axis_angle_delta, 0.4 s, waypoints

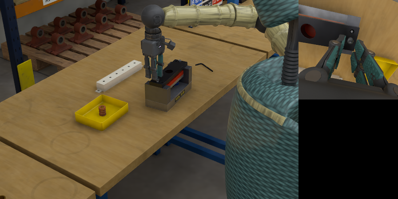R 692 -72 153, 0 0 -100, -23 97 0, 24. Base. Camera -605 1041 1051, 66 -55 -51, -65 -76 -3

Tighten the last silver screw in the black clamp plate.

position: -0.3 0.5 -1.1; rotation: 0.00 0.00 1.00 21.7; gripper: 0.8
